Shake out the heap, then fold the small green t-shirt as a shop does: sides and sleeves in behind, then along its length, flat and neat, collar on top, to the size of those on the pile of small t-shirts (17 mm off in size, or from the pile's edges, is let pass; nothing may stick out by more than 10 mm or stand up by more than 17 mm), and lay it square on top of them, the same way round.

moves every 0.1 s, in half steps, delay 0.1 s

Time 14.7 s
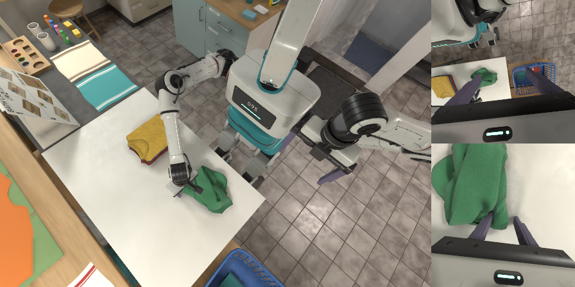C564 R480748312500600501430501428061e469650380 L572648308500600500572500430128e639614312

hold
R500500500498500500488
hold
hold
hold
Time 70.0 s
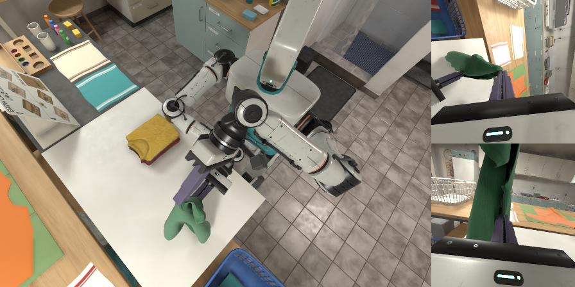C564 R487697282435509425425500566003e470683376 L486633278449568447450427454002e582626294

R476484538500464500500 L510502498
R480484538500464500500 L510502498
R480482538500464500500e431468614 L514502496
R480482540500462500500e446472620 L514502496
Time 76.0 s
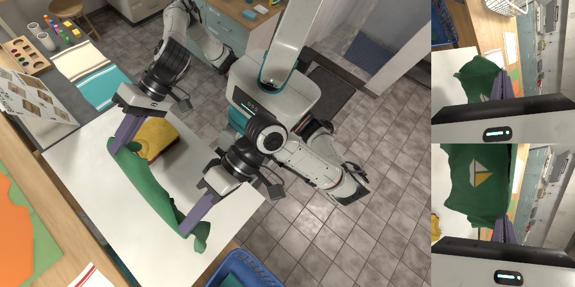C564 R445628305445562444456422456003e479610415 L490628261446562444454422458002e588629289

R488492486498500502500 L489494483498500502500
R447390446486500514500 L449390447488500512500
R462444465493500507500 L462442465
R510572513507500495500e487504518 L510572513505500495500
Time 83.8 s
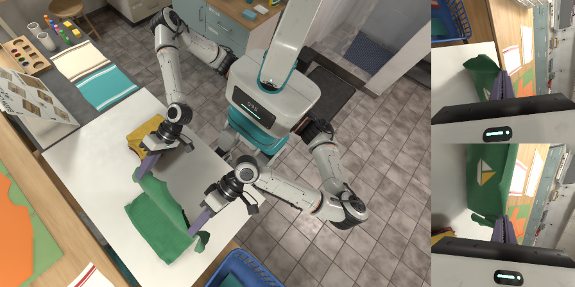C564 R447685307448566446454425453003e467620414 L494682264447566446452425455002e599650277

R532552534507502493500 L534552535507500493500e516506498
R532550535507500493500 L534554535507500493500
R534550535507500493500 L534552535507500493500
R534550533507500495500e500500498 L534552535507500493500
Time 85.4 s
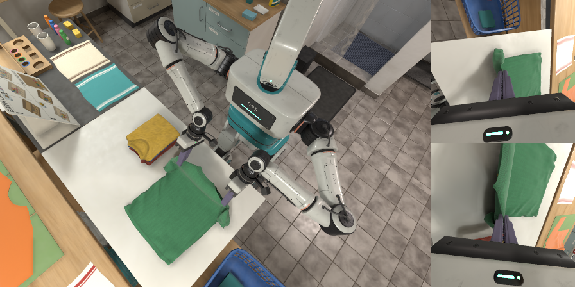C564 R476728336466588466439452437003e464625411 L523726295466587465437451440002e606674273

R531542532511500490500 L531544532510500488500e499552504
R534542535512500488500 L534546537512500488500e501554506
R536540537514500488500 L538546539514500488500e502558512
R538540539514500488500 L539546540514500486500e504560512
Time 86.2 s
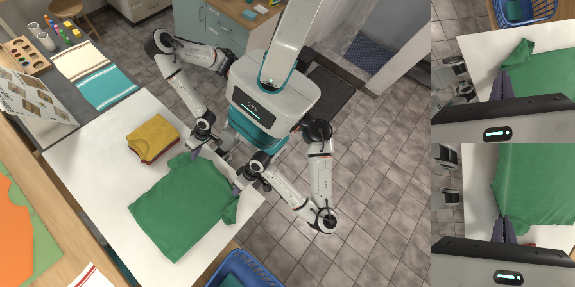C564 R488743350480596480433472431003e461631405 L537743309480596480430472434002e607696276

R500500500
hold
R500502500502500498500 L502502500
R503508504503500495500 L504510501503500495500
R505512505505500495509 L505516503505500495509
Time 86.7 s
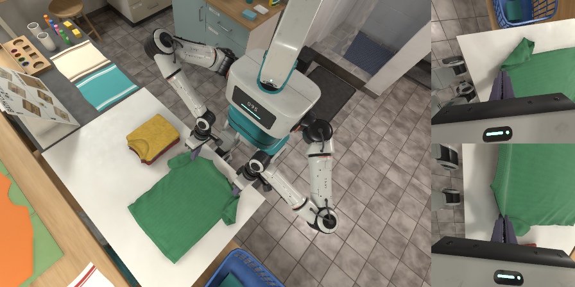C564 R489743350481596481433473431003e461632406 L537743309480596480430472434002e607697276

L503510504
R502502500
hold
hold
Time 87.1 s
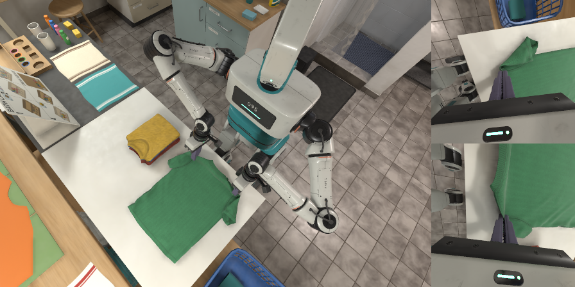C564 R489745351483597483432476430007e460633405 L538745309482597482430475433002e607697277

hold
hold
hold
hold
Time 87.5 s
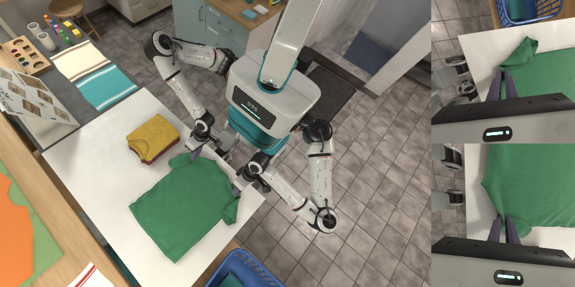C564 R489745351483597483432476430012e460633405 L538745309482597482430475433011e607697277

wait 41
R500500500500500500512 L500502500500500500511
hold
L500500500
hold
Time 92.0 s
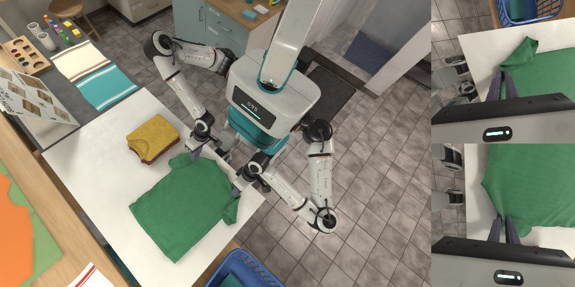C564 R489745351483597483432476430012e460633405 L538745309482597482430475433018e607697277

hold
hold
R500500500500500500512 L500500500500500500510
hold
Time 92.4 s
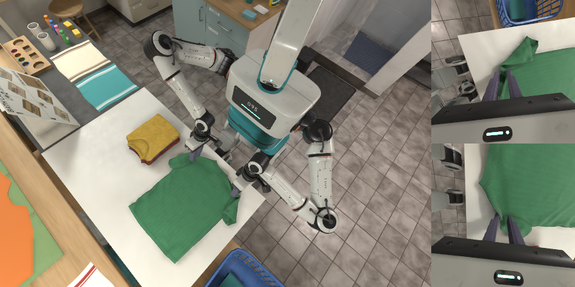C564 R489745351483597483432476430034e460633405 L538745309482597482430475433031e607697277

hold
hold
R500496502 L500496500
R503482506502500498500 L505482503502500498500
R505468509503500495500 L507470505503502495500
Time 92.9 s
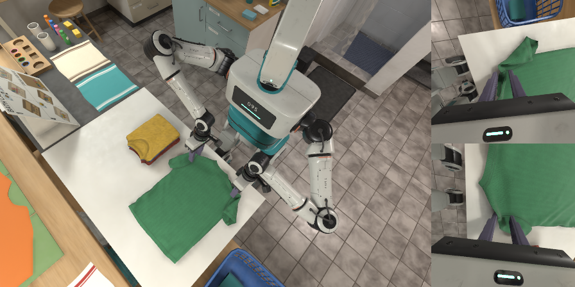C564 R489744351483597483432476430036e460633405 L538744310483597483430476433032e607697277

R508464511503500495500 L509464507505504493500
R508464511506500497500 L509462507e489466492
R508464511506500497500 L509464507503502495500e492454489
R508468511503500495500 L509468505503502495500e498456490
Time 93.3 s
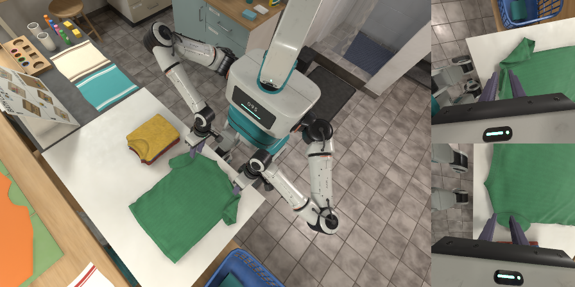C564 R491736353486598486432481430036e460630411 L540736311486598485428480434032e605692275

R505480505 L505480503504502497500e499474496
R500494502502500500500 Le500494500
hold
hold
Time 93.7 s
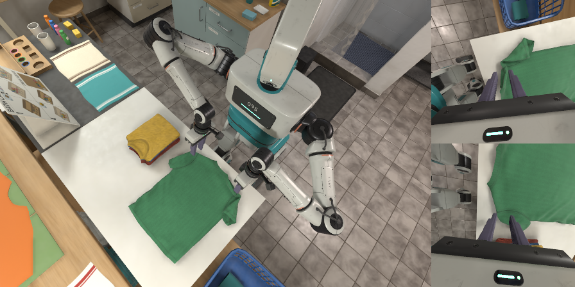C564 R492733354488598488431483429036e460628414 L541733312487598488427482435032e605687274

R493488509 L503488493500514498500e512480496
R485476519502500498503 L506476485499528496503e521460495
R481472523 L507470483497532494500e519464495
R481472523502500498500 L507470483497534494504e516476498
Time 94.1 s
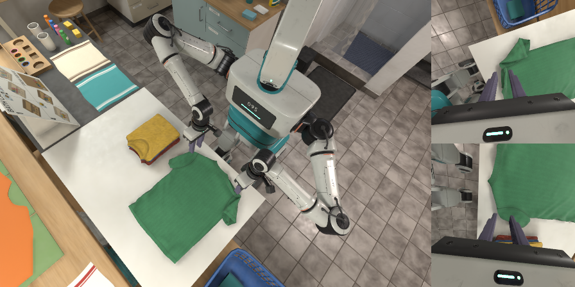C564 R490729357489599488431484429036e459628418 L542729309488599489418484445032e607682273

R483472523 L507472483499534494500e516472500
R483472523504500499504 L507472483499532496500e518466501
R483470523504500499500 L508472485499532496500e516474501
R483472523 L508472485499532496503e514482500
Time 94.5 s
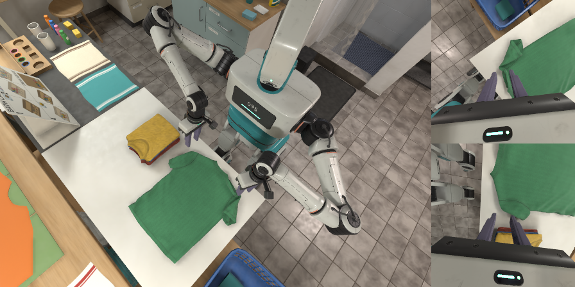C564 R486723362490599490431486429040e457627428 L543723306489599491406486468036e611676273

R481472523502500498500 L507472483497532496500
R483472523504500497500e500508526 L507472483497532494500e510482500
R483470521e499498535 L507470483497534494500e508478501
R483472521502500498503e502500536 L507472483499534494503e510478502
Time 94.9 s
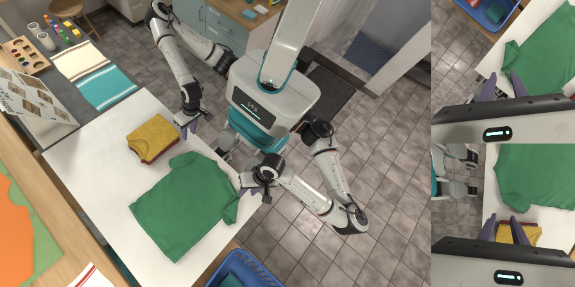C564 R482716367491599491431487429040e456628437 L545716302490599492401490493039e614672273

R481472523 L507472483499532496500e510484502
R481472523502500500500 L507470483497532496500e512480502
R483472523504500499500 L507472483497532494500e510474502
R483472523 L507472483499532494503e509470505
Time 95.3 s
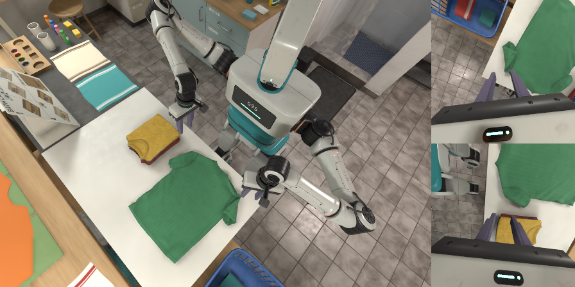C564 R478710372492599492431489428043e456629445 L547710298492599493402493518042e617668274

R481472523502502498500 L507472483499532494500e509480503
R483474521502502498500 L506472485497530496500e507482503
R490484512502500500500 L505484491498518498500e505486503
L501496496500506498500
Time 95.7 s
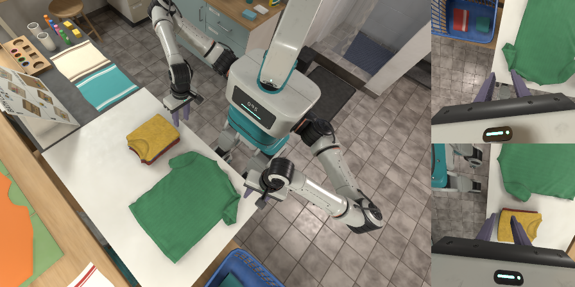C564 R475704377494600493430491429043e457631453 L548704295493600494408497540045e619662275

L500500498
L500500500500500500500
B501500500
B510500500
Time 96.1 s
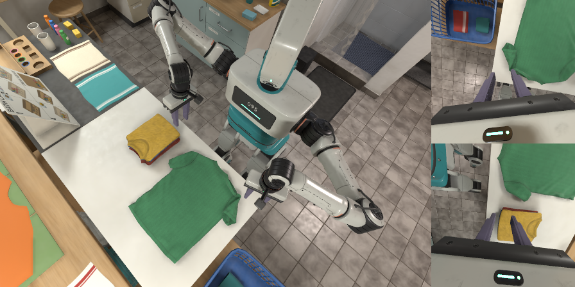C564 R475704377494600494431491429043e457631453 L548704295494600494409497541045e619662275

B525500500
B537500500
B540500500
B532500501
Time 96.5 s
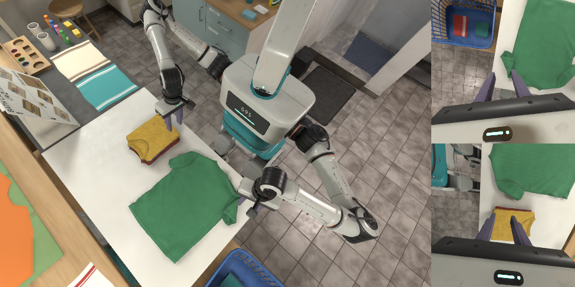C564 R466704368494600494430491429043e450631446 L540704286494600494409497541045e612662268

B516500501
hold
hold
hold
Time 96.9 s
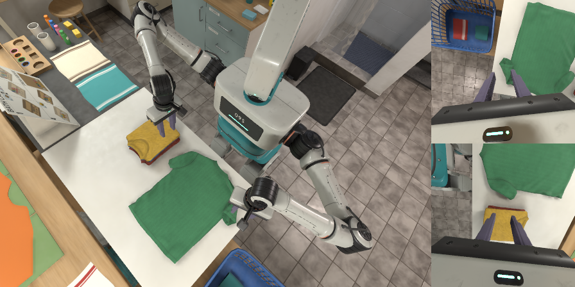C564 R462704364494600494431491429043e444631439 L536704282494600494409497541045e606662262

hold
hold
hold
R486506478498516500500 L490502516500502500500
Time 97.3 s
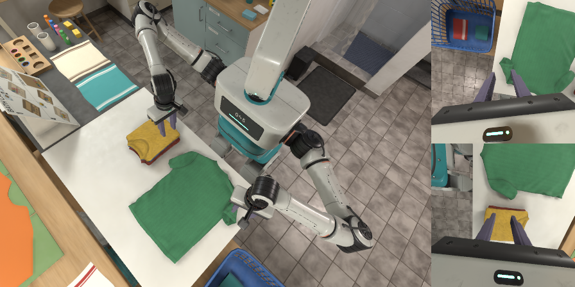C564 R462704364494600494431491429043e444631440 L536704282494600494409497541045e607662262

R471514454496530499500 L481506531502506498500
R465518447496534499500 L475508536502508498500e465482499
R466518449496536499500 L475508536502506498500e470476501
R468516448496536499500 L478506538502506500500e468482501
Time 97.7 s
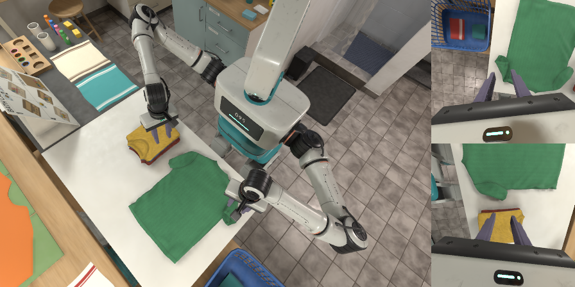C564 R456707354493600493417490445043e444630433 L532705288495600495411498545045e601660262

R467516446496536499500 L478506538502506500500
R467516446494534499500 L477506536502508500500
R466516449494534499500e490516459 L475506536502508498500
R466516449494536499500e491518457 L476506538502506498500
